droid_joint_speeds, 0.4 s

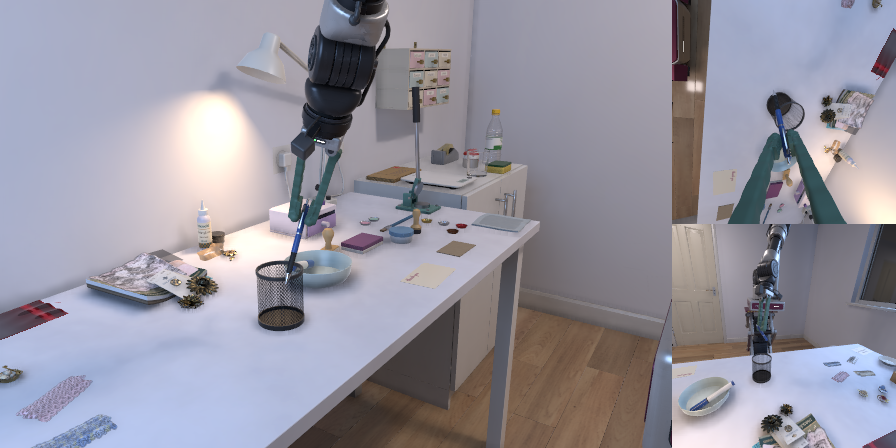R joints -11 48 -26 100 46 13 17, 676 -111 209, 40 -18 -90, 84 48 28, 8. Torso joints 281. Camera 150 550 444, 55 -78 -29, -82 -57 0

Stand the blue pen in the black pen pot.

[-0.22, 0.12, -0.16, -0.02, -0.23, -0.67, -0.09, 0.95, 0.000]
